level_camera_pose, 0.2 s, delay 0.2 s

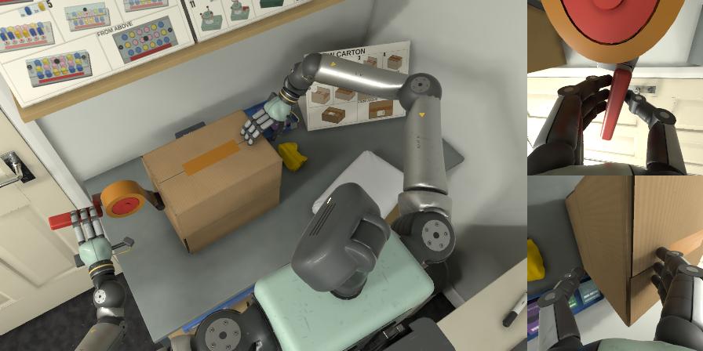R 2 1016 828, -48 82 -30, -69 -57 -45, 103, tips 0 -56 146, 23 65 146, 0 64 146, -23 64 146. L -476 987 527, -43 -14 89, -17 98 7, 17, tips 0 20 145, 23 -12 146, 0 -14 146, -23 -17 146. Camera 1258, 0 83 56, 100 -1 0
R501754457452582470431443455103t500500500i500500500m500500500r500500500 L381747382457486589483598507017t500500500i500500500m500500500r500500500

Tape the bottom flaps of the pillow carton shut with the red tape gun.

R501755457452583470430444456099i500497501m500497501r500496501 L377747380453487587489599509002t500476489i500502500m500512496r500517493
